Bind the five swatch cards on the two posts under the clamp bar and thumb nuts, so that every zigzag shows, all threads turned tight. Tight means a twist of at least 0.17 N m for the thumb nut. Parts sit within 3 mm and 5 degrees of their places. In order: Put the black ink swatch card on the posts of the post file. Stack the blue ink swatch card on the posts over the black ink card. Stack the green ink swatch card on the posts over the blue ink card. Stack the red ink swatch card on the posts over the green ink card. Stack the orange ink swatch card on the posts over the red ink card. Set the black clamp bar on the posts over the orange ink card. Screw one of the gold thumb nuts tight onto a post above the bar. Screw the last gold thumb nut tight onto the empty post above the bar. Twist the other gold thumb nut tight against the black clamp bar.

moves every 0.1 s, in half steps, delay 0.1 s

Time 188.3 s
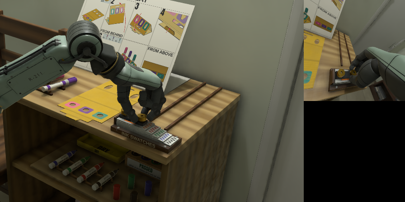C526 R504620484514599507589484544018t517536648i533570650m508575650r486552567e395607453

R501500498500464500500t500494500i500508500m500506500r500498503
R501500498499462502500t501492500i499511500m501506500r501497507
R501498498500462500500t501495501i498511500r501497508
R501498498500462500500t501500501i499505500r501498508
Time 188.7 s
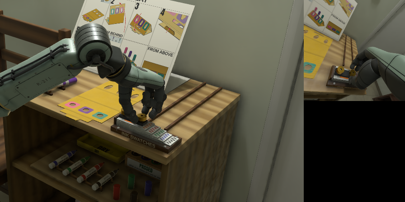C526 R504619484512599510576484564029t518531648i532577649m508580650r486550570e401606452

R500500500500462500500t501502501i499500501
R500500500500464500500r500500504
R500500500499464502500
R501500498499464502500
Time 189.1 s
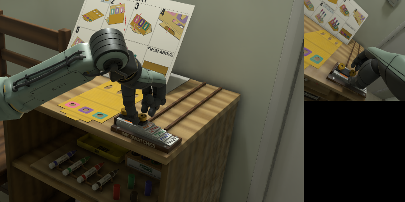C526 R504619484510599513554484582033t519530649i531582650m508582650r487548578e409604450

R503500499502464501500
R503500499502464501500
R501498498499464502500
R500500500499464502500
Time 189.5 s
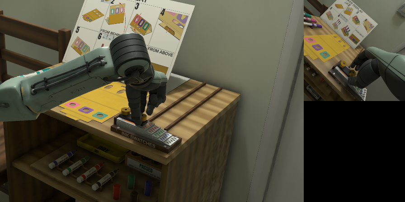C526 R505619484505599515530484594032t519531649i530581650m508582650r487548580e418601449

R502504501500464500500
R502506501500466500500
R500502500500480500500
R500500500500494500500
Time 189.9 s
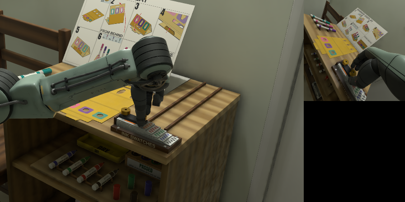C526 R504620484501599516503484599032t519531649i530581650m508582650r487548580e427597449

hold
hold
Rt500504500i500496500m500497500
Rt500505500i500494500m500495500
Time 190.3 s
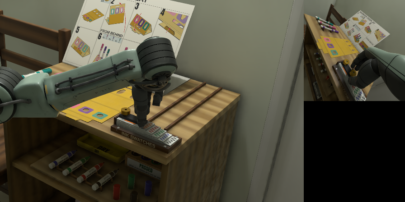C526 R504620484501599516500484599032t519531649i530581650m508582650r487548580e428597449

Rt500505500i500494500
Rt500505500i500494500m500495500
Rt500505500i500494500m500495500
Rt500500499i500494500m500495500
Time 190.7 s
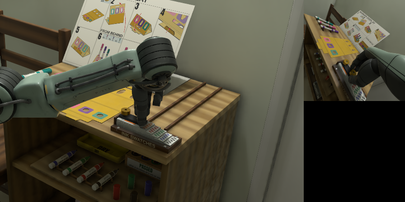C526 R504620484501599516500484599022t519535649i530575650m508577650r487548580e428597449

Rt500500499i500499499m500495500
Rt500509498i500495498m500498499
Rt502522494i499490496m499493496r500500497
Rt503533489i498485495m499488494r500500496
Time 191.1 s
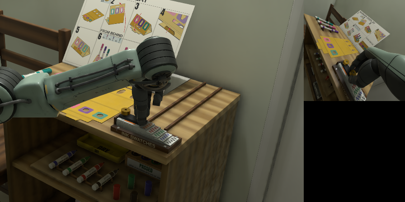C526 R504620484501599516500484599019t519535649i531572650m508573650r487548580e428597449

R500500500500508500500t503526491i497488496m499490495
R500500500500522500500t503524492r500500496
R499500502500534500500t504527491i497486495m499488495
R499500502500538500500t504525491i498487495m500489495r500500497
